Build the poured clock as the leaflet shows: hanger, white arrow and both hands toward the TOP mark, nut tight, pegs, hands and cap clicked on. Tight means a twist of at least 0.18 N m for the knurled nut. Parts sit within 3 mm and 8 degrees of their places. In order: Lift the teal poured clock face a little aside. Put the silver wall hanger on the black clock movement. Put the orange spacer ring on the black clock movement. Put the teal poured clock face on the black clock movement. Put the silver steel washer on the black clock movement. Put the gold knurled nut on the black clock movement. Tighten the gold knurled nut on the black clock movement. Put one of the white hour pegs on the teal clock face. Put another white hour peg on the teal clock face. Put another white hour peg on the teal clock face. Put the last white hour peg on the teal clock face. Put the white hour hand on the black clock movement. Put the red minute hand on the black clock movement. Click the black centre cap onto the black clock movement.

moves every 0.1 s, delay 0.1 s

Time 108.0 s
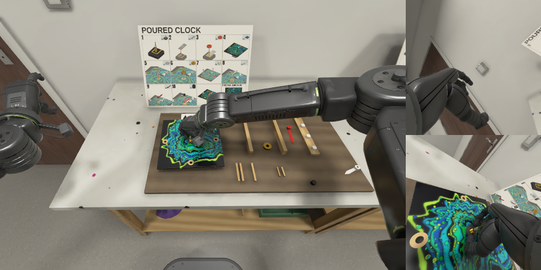C550 R491614342500600499423501563012t513522591i514555592m505538553r491536547l482535543e579547310 L399570345472557577520582446045t513500602i513421603m505463562r492466555l482467551e372555238 E500550

R501501499
hold
R501502499
R500501499
R499500499
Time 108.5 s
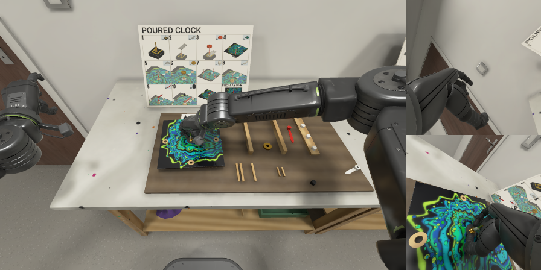C550 R491614342500600499423500563012t515522591i514555592m505538553r491536547l482535543e579548310 L399570345472557577520582446045t513500602i513421603m505463562r492466555l482467551e372555238 E500550

R499499500
R501499500
hold
R501500500
R501501500t500506497
hold
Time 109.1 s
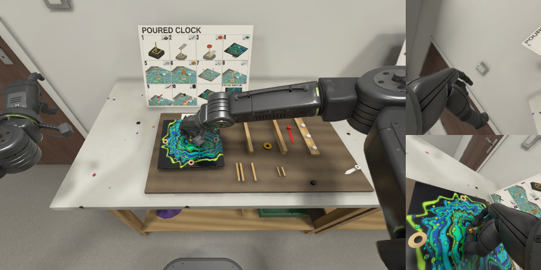C550 R492614342500600499423501563012t515522591i514554592m505538553r491536547l482535543e579548310 L399570345472557577520582446045t513500602i513421603m505463562r492466555l482467551e372555238 E500550

R501502499
R500501500
R500500500
R501499500
R502499500
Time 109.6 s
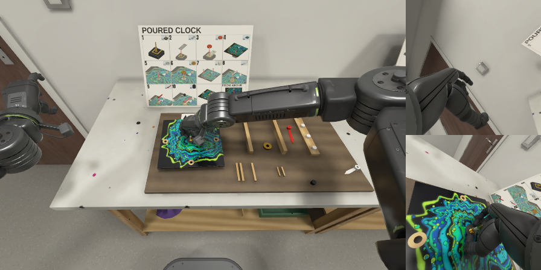C550 R491614343500600499423500563012t515522591i515554592m505538553r491536547l482535543e579548310 L399570345472557577520582446045t513500602i513421603m505463562r492466555l482467551e372555238 E500550

R502500500
R502501499
hold
R501502499
R500501500
R501500500
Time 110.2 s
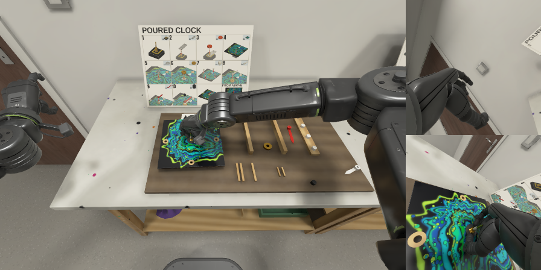C550 R492614343500600500423500563012t515522591i514554592m505538553r491536547l482535543e580548310 L399570345472557577520582446045t513500602i513421603m505463562r492466555l482467551e372555238 E500550

R502499499
hold
R502498499
R501498499t499505498i501494498
R501499499t499503498i501496498l500500501
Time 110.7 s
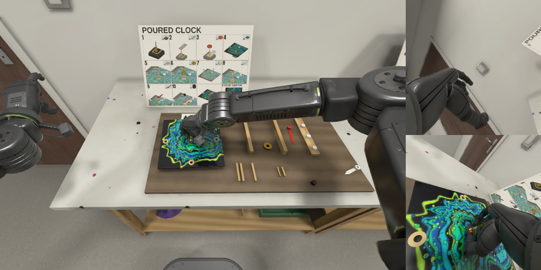C550 R492614343500600499423501563011t515522591i514555592m505538553r491536547l482535543e580548310 L399571345472557577520582446045t513500602i513421603m505463562r492466555l482467551e372555238 E500550

R501500499m500500502r500499502l501499502
R501501499
R501501499m500499503r500499502l501499502
R501502499
hold
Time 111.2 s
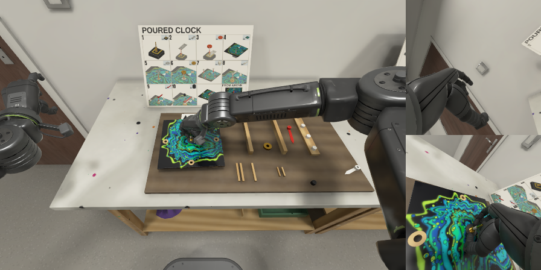C550 R492614343500600499423501563011t515522591i515555592m505537556r491535549l482534545e580548310 L399570345472557577520582446045t513500602i513421603m505463562r492466555l482467551e372555238 E500550

R501501498m500500501r500500501
R501500498
R501499497t499504498i500494498m500500499r500500499
R501499496i501493498m500501498l500500499
R501498497t499505498m500500498r500501498
R500497497t500505498m500501498r500501498l500501498
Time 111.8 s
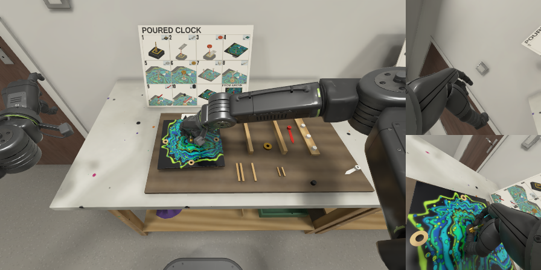C550 R492614342500600499423501563011t514522591i514555592m505537555r491535549l482534545e580548310 L399571345472557577520582446045t513500602i513421603m505463562r492466555l482467551e372555238 E500550

R500498498
R501500498m500501498
R502501499
hold
R501502499
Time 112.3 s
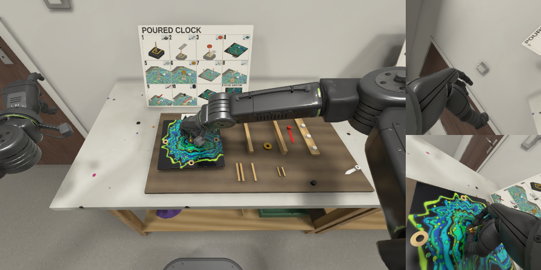C550 R492614342500600499423501563012t514522591i515555592m505538553r491536548l482535543e580548310 L399570345472557577520582446045t513500602i513421603m505463562r492466555l482467551e372555238 E500550

R501502499i501492497r500500499
Rt500506498
R501501498t500506497
R500499498
R500499499
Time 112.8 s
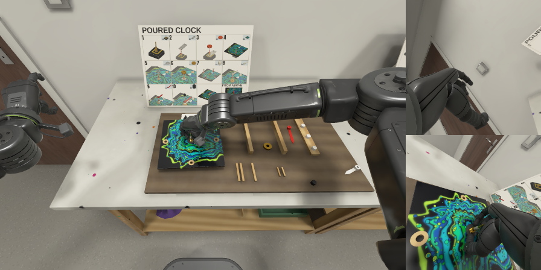C550 R492614342500600500423500563012t514522591i514555592m505538553r492536547l482535543e580548310 L399571345472557577520582446045t513500602i513421603m505463562r492466555l482467551e372555238 E500550

R500500499
R500501499
hold
R501502499
R499501499
R499500499
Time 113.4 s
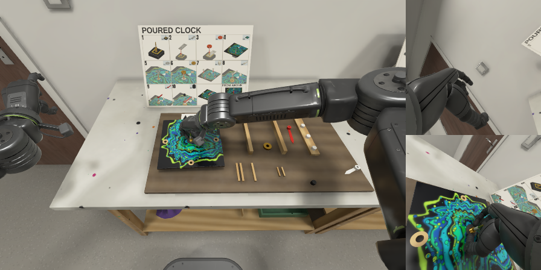C550 R492614342500600500423500563012t514522591i514555592m505538553r492536547l482535543e580548310 L399570345472557577520582446045t513500602i513421603m505463562r492466555l482467551e372555238 E500550

R500499499
R501500499
hold
R501501499
hold
R499500499
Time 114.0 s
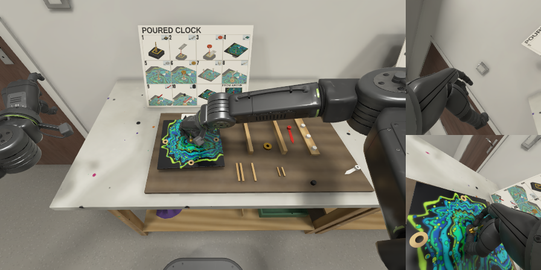C550 R492614342500600499423500563012t514522591i514555592m505538553r492536547l482535543e580548310 L399570345472557577520582446045t513500602i513421603m505463562r492466555l482467551e372555238 E500550

R500499500
R501500500
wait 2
R501501499
R501501500
R501499501
hold
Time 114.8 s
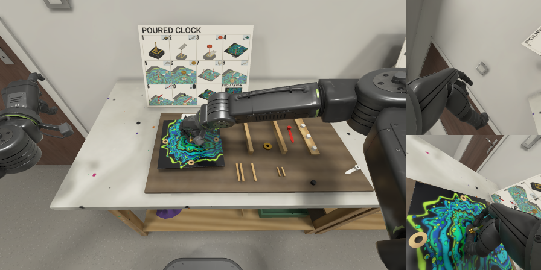C550 R492614342500600499423500563012t514522591i514555592m505538553r492536547l482535543e580548310 L399570345472557577520582446045t513500602i513421603m505463562r492466555l482467551e372555238 E500550

R501499500
R501498499
hold
R501499499
R501500499
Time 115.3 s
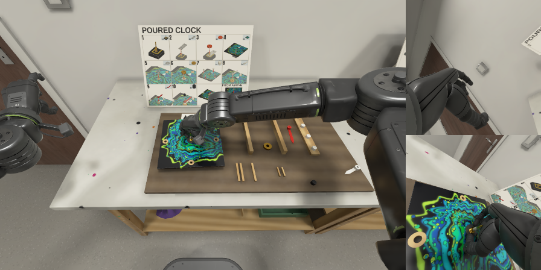C550 R492614342500600499423501563012t514522591i514554592m505538553r492536547l482535543e580548310 L399570345472557577520582446045t513500602i513421603m505463562r492466555l482467551e372555238 E500550

R501501499
hold
R501502499
hold
R500501498
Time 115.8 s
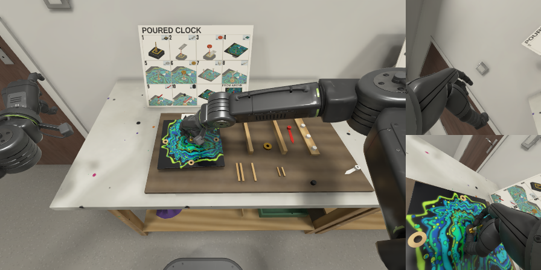C550 R492614342500600499423500563012t514522591i514555592m505538553r492536547l482535543e580548310 L399570345472557577520582446045t513500602i513421603m505463562r492466555l482467551e372555238 E500550

R500500498
R501499498
hold
R501498498
R500498498
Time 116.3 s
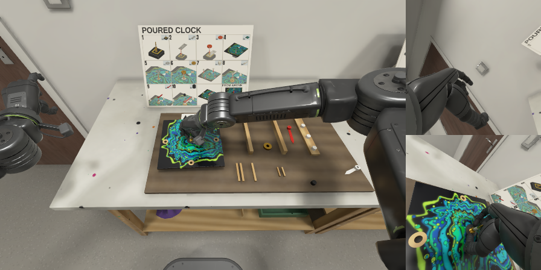C550 R492614342500600499423501563012t514522591i514555592m505538553r492536547l482535543e580548310 L399571345472557577520582446045t513500602i513421603m505463562r492466555l482467551e372555238 E500550

R500499499
R501500499
hold
R501501499
hold
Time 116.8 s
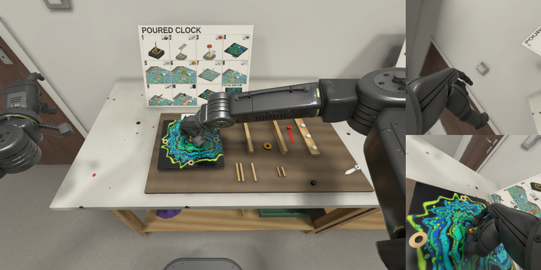C550 R492614342500600499423501563012t514522591i514555593m505538553r492536547l482535543e580548310 L399570345472557577520582446045t513500602i513421603m505463562r492466555l482467551e372555238 E500550

R501502499
hold
R501500500
R501499499
hold
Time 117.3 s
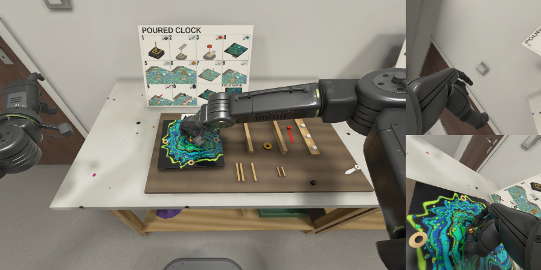C550 R492614342500600499423500563012t514522591i514555592m505538553r492536547l482535543e580549310 L399570345472557577520582446045t513500602i513421603m505463562r492466555l482467551e372555238 E500550

R501498499
R500498499
hold
R501499499
R501500499
R500501499
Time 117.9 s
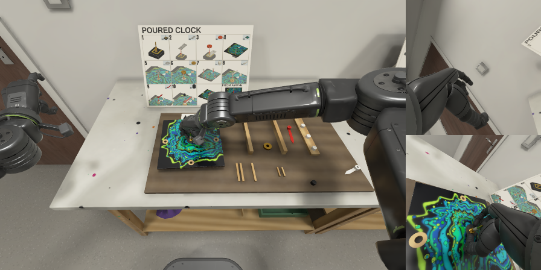C550 R492614342500600499423501563012t514522591i514555593m505538553r492536547l482535543e580548310 L399570345472557577520582446045t513500602i513421603m505463562r492466555l482467551e372555238 E500550

hold
R500502499t500506498i502492496
R501502499
hold
R501502498
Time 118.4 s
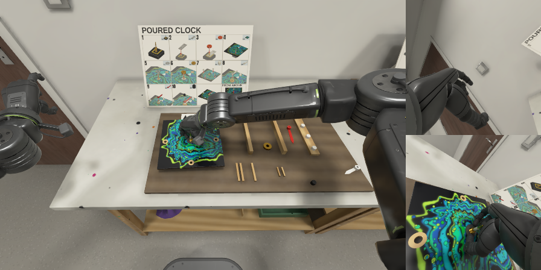C550 R491614342500600499423500563012t514522591i515554592m505538553r492536547l482535543e580549310 L399570345472557577520582446045t513500602i513421603m505463562r492466555l482467551e372555238 E500550

hold
R501501499
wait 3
R501502499
R501503499
R501504499
R501505499
R501499499
hold
hold
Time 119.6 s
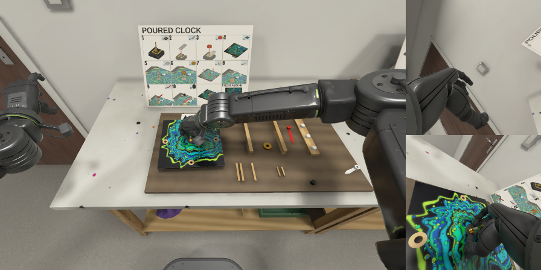C550 R492614342500600499423501563012t514522591i515554592m505538553r492536547l482535543e580549310 L399570346472557577520582446045t513500602i513421603m505463562r492466555l482467551e372555238 E500550

hold
hold
hold
Rt500504498i500496498
Rt500501500i500499500
Rt500499500i500501500
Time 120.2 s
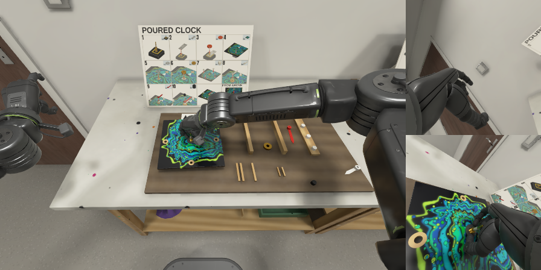C550 R492614342500600499423501563012t514522592i515554592m505538553r492536547l482535543e580549310 L399570345472557577520582446045t513500602i513421603m505463562r492466555l482467551e372555238 E500550

Rt500498500i500502500
Rt500497500i500503500
Rt499493500i499508500m500499504r500500501l500499501
Ri499508500m500498506r500498505l500498504
Rt500496499m500498506r500499504l500499504
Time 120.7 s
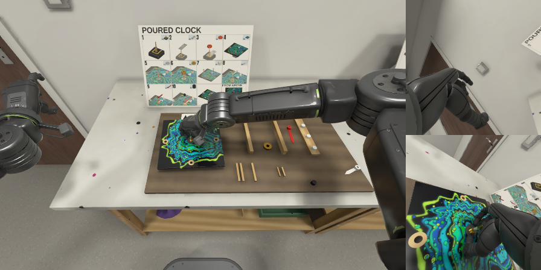C550 R492614342500600499423501563017t514518592i515558592m505538553r492536547l482535543e580549310 L399570345472557577520582446045t513500602i513421603m505463562r492466555l482467551e372555238 E500550

Rt500499499i499503499m500500505
Rm500500504r500500502l500500501
Rl500500501
Rm500500502l500500501
R501495498r500500502l500500501
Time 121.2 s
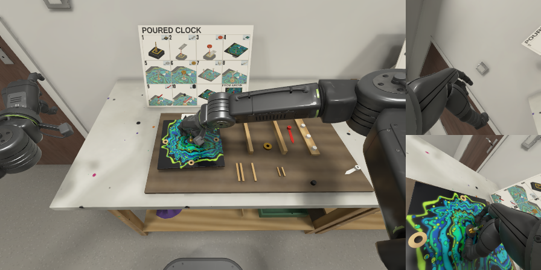C550 R492614342500600499423501563023t513514591i514564591m505536561r492534552l481533547e580549310 L399570345472557577520582446045t513500602i513421603m505463562r492466555l482467551e372555238 E500550

R501485498l501500501
R502474499r500500502l501500501
R503467499
R512466499500502500500l500500501
R528472498500504500500
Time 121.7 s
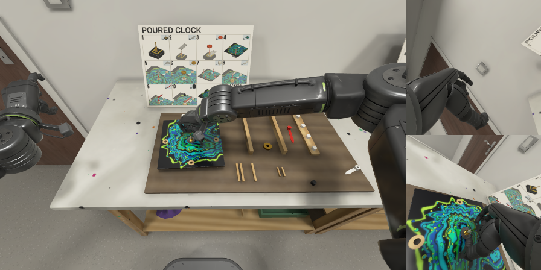C550 R492608342500600500423500563023t513514591i514564591m505536562r492534555l482534549e581545309 L399570345472557577520582446045t513500602i513421603m505463562r492466555l482467551e372555238 E500550

R545481498500507500500e537487481
R558492497500509500500e546494475
R565501497500510500500e549498470
R567506497500510500500
R568510497500510500500
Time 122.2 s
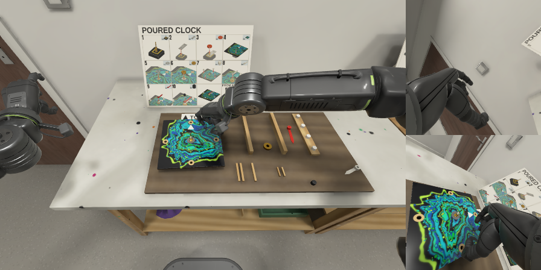C550 R509601342500600500429500570023t513514591i514564591m505536562r492534555l482533549e596541301 L399570345472557577520582446045t513500602i513421603m505463562r492466555l482467551e372555238 E500550

R568511496500510500500
R568513496500510499500
R568512496500510499500
R567512497500510499500e533508457
R566513497500510500500e529507457
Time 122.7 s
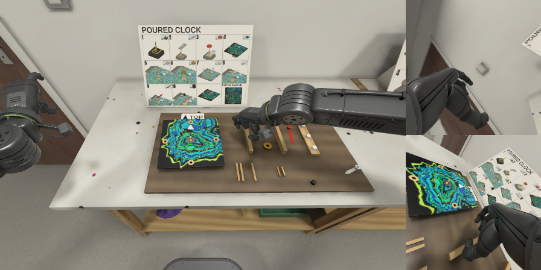C550 R536605341500600501440499580023t513514591i514564591m505536562r492534555l482533549e614545285 L399570345472557577520582446045t513500602i513421603m505463562r492466555l482467551e372555238 E500550

R556515497500509500500
R538518498
R520517498
R508512499499502499500
hold
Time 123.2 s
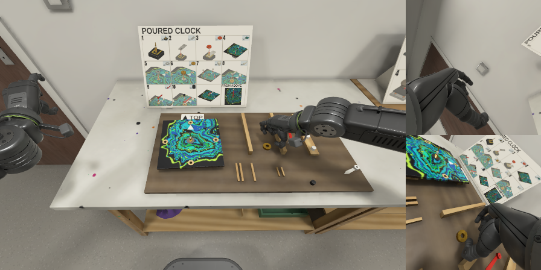C550 R556612341499600501448499586023t513514591i514564591m505536562r492534555l482533549e623549272 L399571346472557577520582446045t513500602i513421603m505463562r492466555l482467551e372555238 E500550

hold
hold
hold
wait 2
R499500500
hold
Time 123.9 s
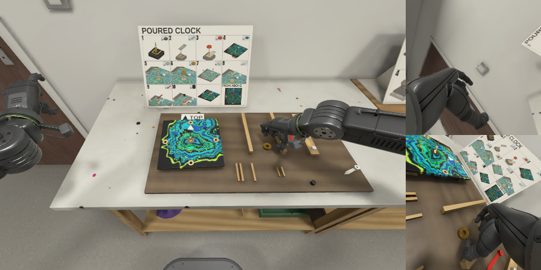C550 R557613340500600500449500586023t513514591i514564591m505536562r492534555l482533549e623549272 L399571345472557577520582446045t513500602i513421603m505463562r492466555l482467551e372555238 E500550

hold
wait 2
R500501499
R499504498
R499506498
R499507498501499500500
